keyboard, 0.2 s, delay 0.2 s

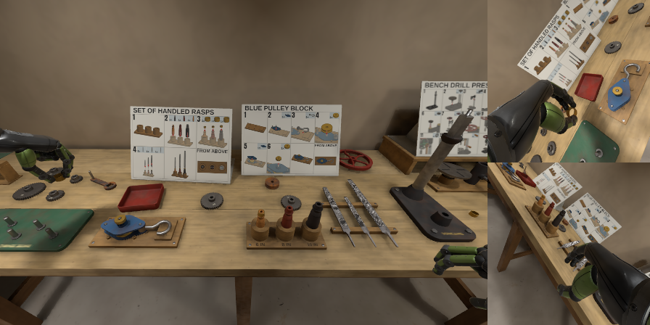R 417 400 168, -13 97 21, -50 -25 83, 48, tips 15 16 124, 24 78 125, 6 79 125, -10 41 65, -21 39 60. L -485 309 392, -1 100 1, -51 1 -86, 14, tips 15 -30 124, 25 -58 125, 6 -61 125, -10 -43 56, -22 -42 51. Base. Camera 517, 0 57 82, 100 0 0

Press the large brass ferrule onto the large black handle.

L> x14 B -3 -45 0.0
